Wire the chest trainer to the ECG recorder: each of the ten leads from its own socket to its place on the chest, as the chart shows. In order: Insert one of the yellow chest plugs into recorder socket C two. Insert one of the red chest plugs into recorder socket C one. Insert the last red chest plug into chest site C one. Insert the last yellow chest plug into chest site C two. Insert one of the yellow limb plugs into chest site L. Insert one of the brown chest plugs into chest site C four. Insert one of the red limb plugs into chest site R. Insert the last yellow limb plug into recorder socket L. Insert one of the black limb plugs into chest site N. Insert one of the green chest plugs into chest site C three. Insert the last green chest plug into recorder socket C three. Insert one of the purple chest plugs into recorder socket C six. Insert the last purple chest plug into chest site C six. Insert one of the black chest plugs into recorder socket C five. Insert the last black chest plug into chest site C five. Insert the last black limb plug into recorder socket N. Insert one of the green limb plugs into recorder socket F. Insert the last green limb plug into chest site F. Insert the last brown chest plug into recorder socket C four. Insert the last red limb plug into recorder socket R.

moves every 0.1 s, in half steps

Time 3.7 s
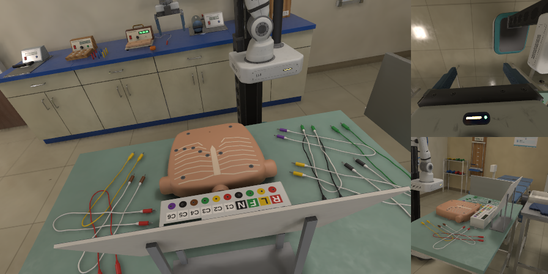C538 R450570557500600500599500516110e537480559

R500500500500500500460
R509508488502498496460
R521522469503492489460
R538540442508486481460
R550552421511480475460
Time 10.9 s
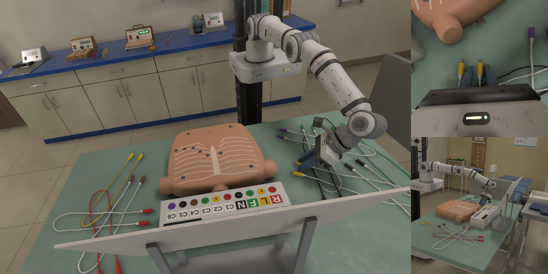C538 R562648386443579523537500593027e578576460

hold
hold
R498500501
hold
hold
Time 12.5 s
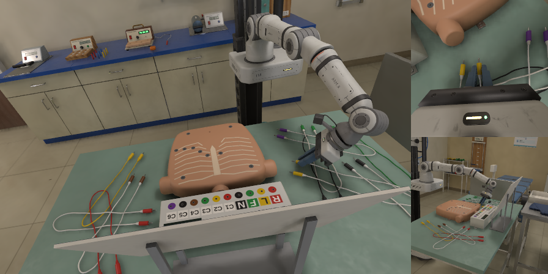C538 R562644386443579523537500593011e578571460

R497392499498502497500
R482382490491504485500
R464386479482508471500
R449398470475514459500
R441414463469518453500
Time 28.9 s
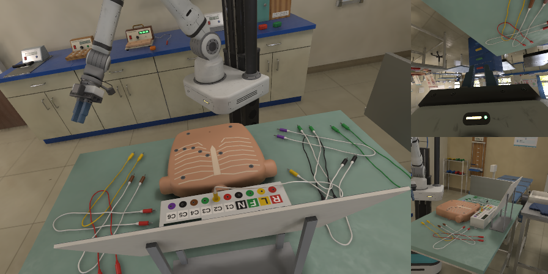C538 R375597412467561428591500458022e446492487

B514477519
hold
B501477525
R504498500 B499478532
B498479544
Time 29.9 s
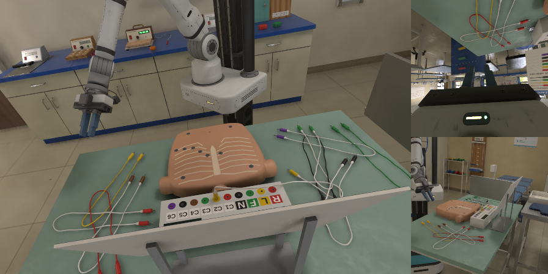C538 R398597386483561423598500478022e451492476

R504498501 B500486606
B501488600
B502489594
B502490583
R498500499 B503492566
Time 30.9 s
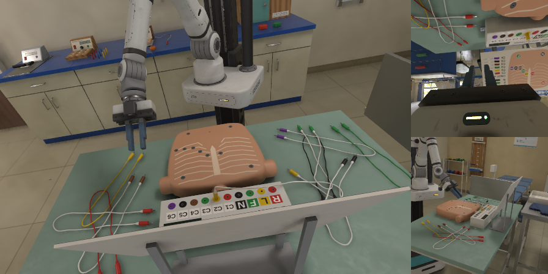C538 R442597366506561421600500508022e466492467

hold
hold
hold
hold
B500500500
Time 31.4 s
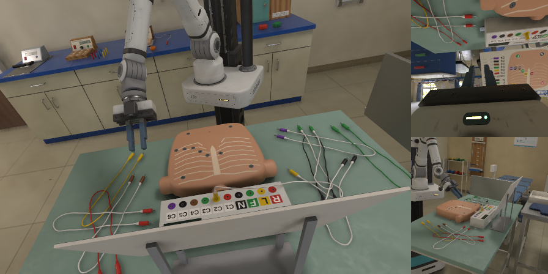C538 R442597365507561421600500508022e466492467

E512500
E537500
E571500
E605500
E631500
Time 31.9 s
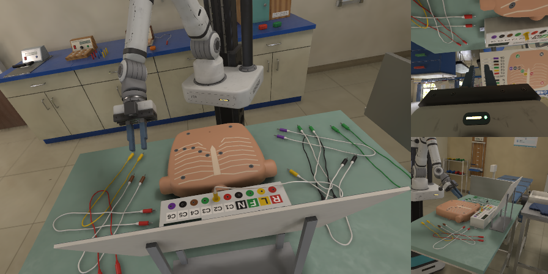C538 R442597366507561421600500508022e466492467

E646500
E649500
E638500
E615500
E581500
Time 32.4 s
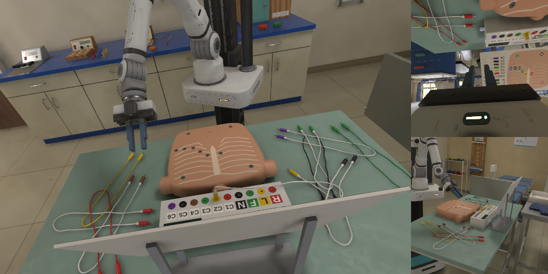C538 R442597365507561421600500508022e466492467

hold
hold
hold
hold
hold
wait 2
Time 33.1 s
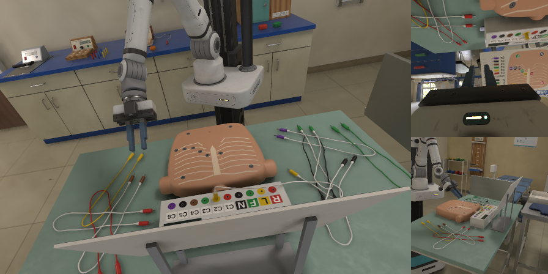C538 R442597365507561421600500508022e466492467

R496504498500504490505
R494508494499508476500
R490514490499512462500
R488516486501514450500
R486518486503514444500
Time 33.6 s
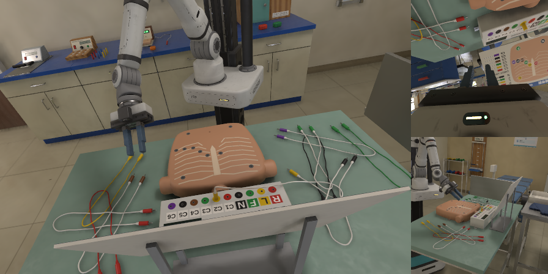C538 R441599364515558420597476501027e462495464

R484520484505514440500
R486520484509512440500
R486520486513510440500
R488520486515510440500
R488522486519508440500
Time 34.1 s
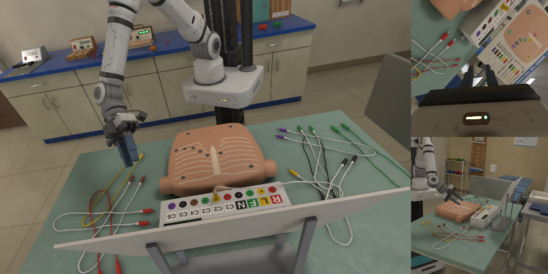C538 R437604360537552423571431487027e451505456

R488524486523506441500
R486524488525504443500
R488524488529502445500
R488524488533500449500
R490524488537498451500
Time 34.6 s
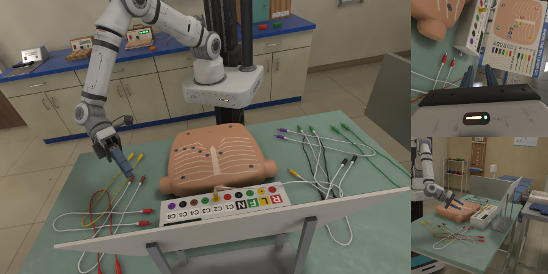C538 R434610357557546432534411468027e440519449

R490524490541498455500
R490526490545498459500
R490528490547496465500
R492530492551496469500
R492530494553496475500
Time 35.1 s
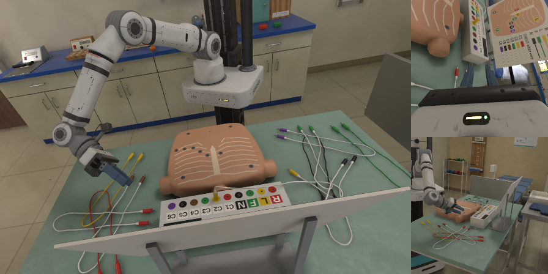C538 R431617354576546454503427432027e433538441

R494530496556496481500
R496532496558496487500
R496536494560500493500
R496538494560502501500
R498544496558504507500
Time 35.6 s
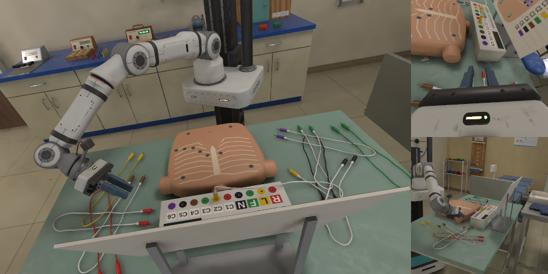C538 R430626353582555482499470405027e432560434

R502548498552506511500
R504550498540506511500
R506544498526506507500
R506530498512504504500
hold
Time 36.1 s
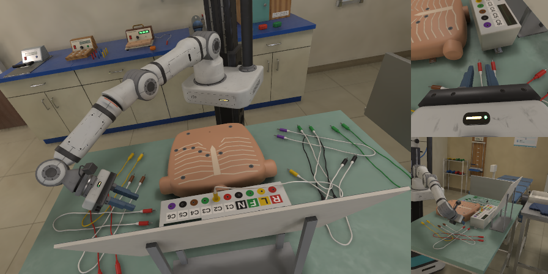C538 R431638352577564498496501400027e435579430

hold
hold
hold
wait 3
R500498502
hold
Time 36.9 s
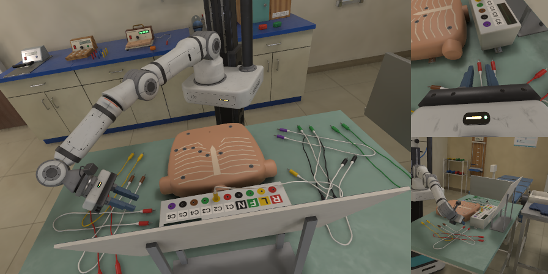C538 R431638352577564497496501400027e435578430

R500498500
hold
R504502500
R516510500
R530522501500502500500
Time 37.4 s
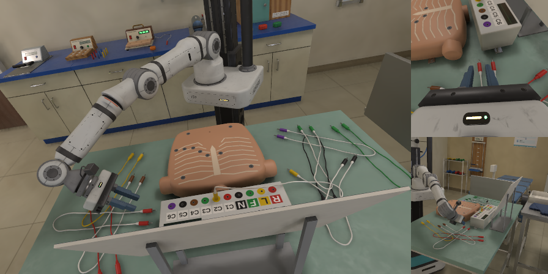C538 R432638352577564497496501400027e435577429

R532534501
R524538501500504500500
R514534500
R506524500
R502514500
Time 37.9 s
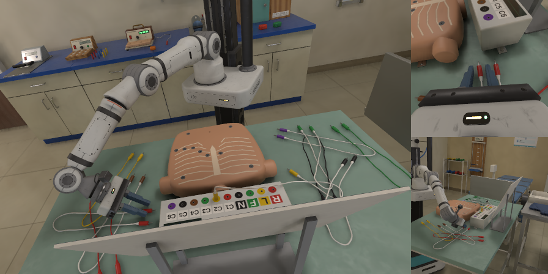C538 R437646352577564495494501400027e437574428

R500510500
hold
R500502500
R500502500
hold
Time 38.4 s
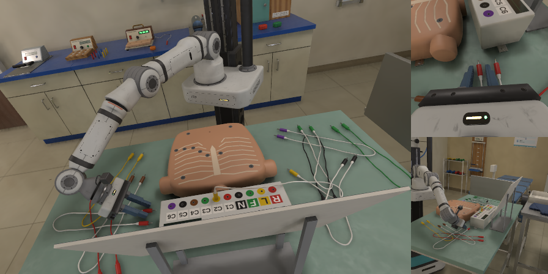C538 R437648352577564495494500400027e437575428

hold
R500502502500500502474
hold
hold
hold
hold
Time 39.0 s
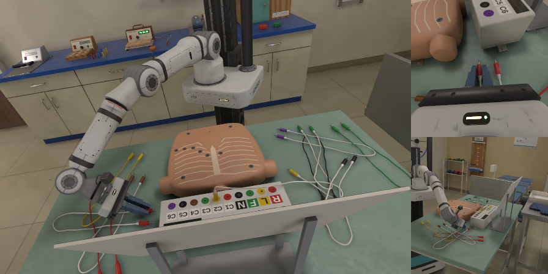C538 R437648352577564495494500400012e437574428

hold
hold
hold
hold
hold
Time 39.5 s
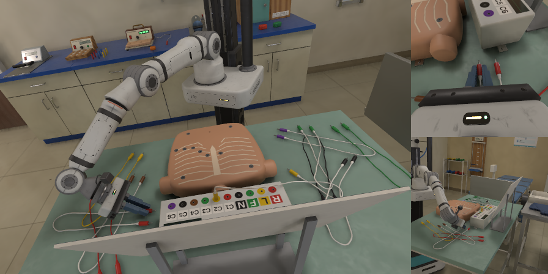C538 R437648352577564495493500400011e437574428

R500478500
R500452500
R500414500
R502392500502498502500
R512382498504496518500
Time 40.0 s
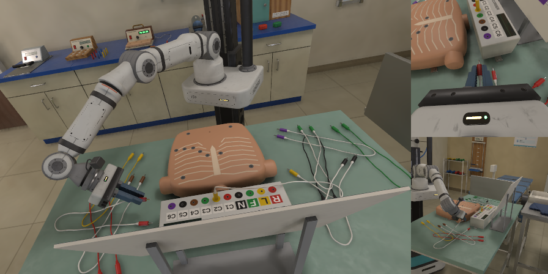C538 R437630352575565496494501400011e438562429

R528388495505492536500
R540402495503488552500
R546418495499484560500
R550434493496482564500
R556442493492478564500
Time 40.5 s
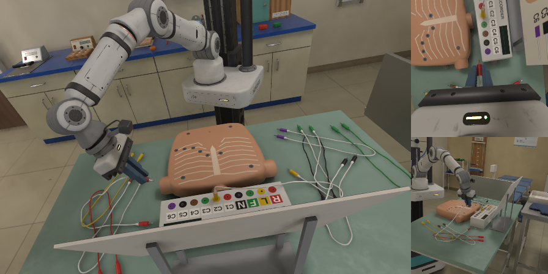C538 R448609351537593502506500400011e456530432

R562452492490474562500
R564460492487470558500
R570470492483466554500
R574478492481460552500
R578484494481456548500
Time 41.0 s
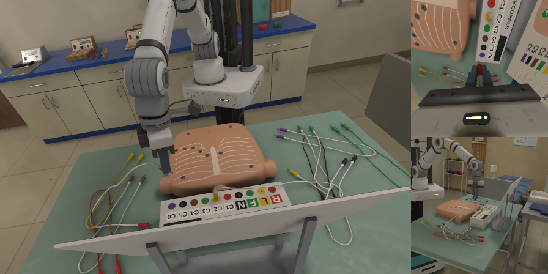C538 R465601349488599492536496407011e480511439

R580490494481454544500
R580492496479452541500
R580492496477448535500
R580492498477444531500
R578492498479442527500
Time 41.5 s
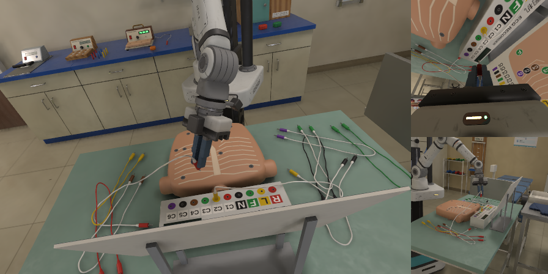C538 R486599348468587462575498433011e495501449

R574494498479442523500
R568500498480444516500
R554530501484456510500
R536562499490470504500
R518588500496484502500
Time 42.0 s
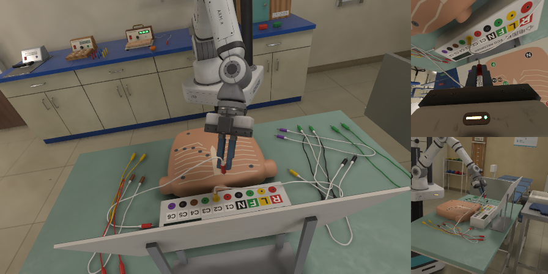C538 R499606348478577440594501466011e500499452

R504592500
R500578502
R500556502500500498500
R500528500
hold
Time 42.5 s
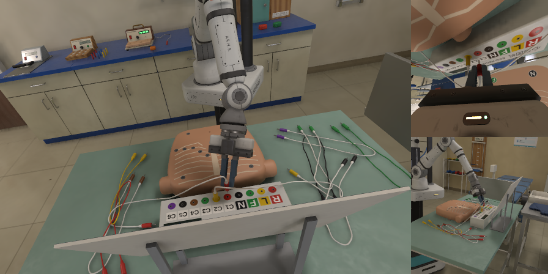C538 R499621348479577440594500467011e502506444

hold
hold
hold
hold
hold
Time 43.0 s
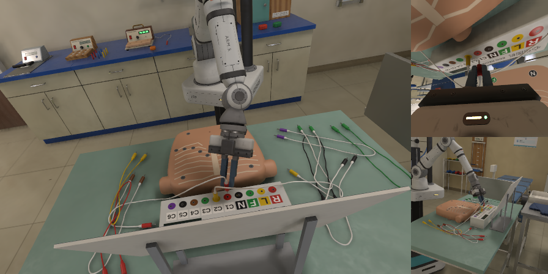C538 R499621348479577440594500467011e501506444

hold
R500502502
R498506502
R498510502
R498512500
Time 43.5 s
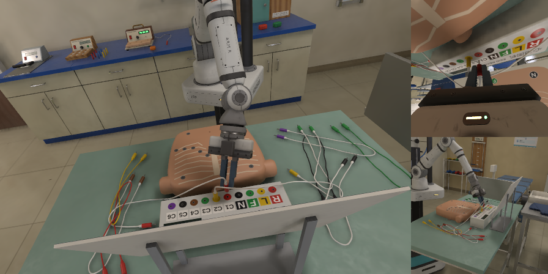C538 R499623348479577440594500467011e501507443

R498512502
R500510502
R500510502
R500512500
R500512500
